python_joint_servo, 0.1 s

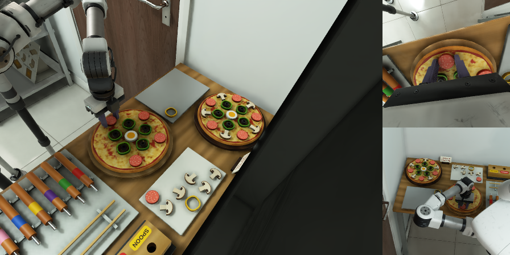R joints -54 103 90 140 82 80 -41, 539 -88 43, 0 0 -100, 70 71 0, 39. Torso joints 564. Base. Camera 669 -612 674, 17 59 -79, 98 -14 11
arm.servo_j([-0.940, 1.797, 1.579, 2.442, 1.427, 1.397, -0.708])
arm.gripper.move(0.039)
torso.move(0.564)
base.move(0.000, 0.000, 0.000)

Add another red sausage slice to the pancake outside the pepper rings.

arm.gripper.move(0.046)
